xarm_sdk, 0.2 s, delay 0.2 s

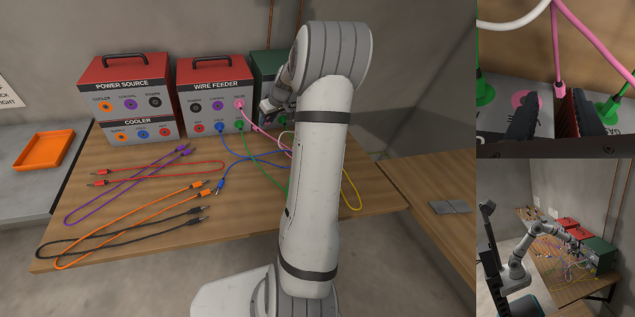R 656 -159 95, 33 10 -94, -28 96 1, 36. Base. Head -15 47. Camera 1 130 624, 66 -17 -73, -25 -97 0
arm.set_servo_cartesian([655.6, -159.2, 94.9, 179.5, 20.1, -163.9])
arm.set_gripper_position(281)
base.move(0.0, 0.0, 0.0)
head.move(-14.6, 46.7)

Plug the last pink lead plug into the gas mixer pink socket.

arm.set_servo_cartesian([670.8, -148.9, 27.7, 179.8, 29.8, -163.6])
arm.set_gripper_position(120)
base.move(0.1, 0.0, 0.0)
